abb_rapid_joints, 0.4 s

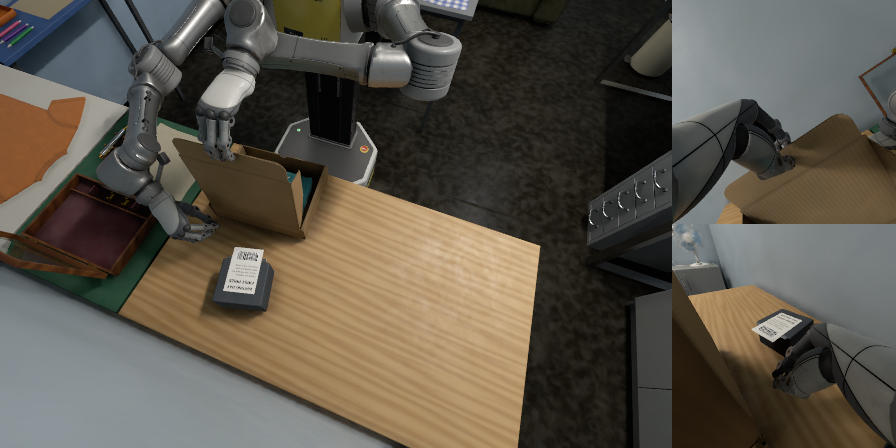R joints 71 29 -46 60 98 -62 7, 784 -15 78, -35 46 -82, 79 61 1, 0, tips 17 44 134, 25 55 136, 7 54 135, -11 55 132. L joints 96 50 -74 116 39 -88 92, 708 61 328, 47 3 -88, -88 -5 -47, 5, tips 17 -39 134, 25 -61 135, 6 -59 135, -11 -60 132. Torso joints 581. Base. Camera 996 400 812, -40 -13 -90, -34 94 1
T_ROB_R: MoveAbsJ [71.0,29.0,-46.5,59.9,97.6,-62.1,6.6], vmax, fine, tool0;
T_ROB_R: g_MoveTo 0.0;
T_ROB_R: Set_thumb [17.4,44.0,134.5];
T_ROB_R: Set_index [24.7,54.9,135.6];
T_ROB_R: Set_middle [6.6,54.2,135.1];
T_ROB_R: Set_ring [-11.3,55.2,131.7];
T_ROB_L: MoveAbsJ [96.2,50.2,-74.5,116.1,39.4,-87.7,91.8], vmax, fine, tool0;
T_ROB_L: g_MoveTo 4.6;
T_ROB_L: Set_thumb [16.7,-39.4,134.2];
T_ROB_L: Set_index [25.0,-61.0,135.4];
T_ROB_L: Set_middle [6.4,-59.4,135.3];
T_ROB_L: Set_ring [-11.4,-59.6,132.1];
Set_torso [580.9];
Set_base [0.0,0.0,0.0];

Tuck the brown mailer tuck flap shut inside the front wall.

T_ROB_R: Set_thumb [17.4,47.8,133.2];
T_ROB_R: Set_index [24.1,52.2,134.6];
T_ROB_R: Set_middle [6.5,54.2,134.9];
T_ROB_R: Set_ring [-11.3,55.1,131.7];
T_ROB_L: g_MoveTo 0.0;
T_ROB_L: Set_thumb [17.2,-47.1,132.1];
T_ROB_L: Set_index [24.1,-56.3,134.1];
T_ROB_L: Set_middle [6.5,-56.0,134.3];
T_ROB_L: Set_ring [-11.4,-54.9,131.0];
Set_base [0.0,0.2,0.0];
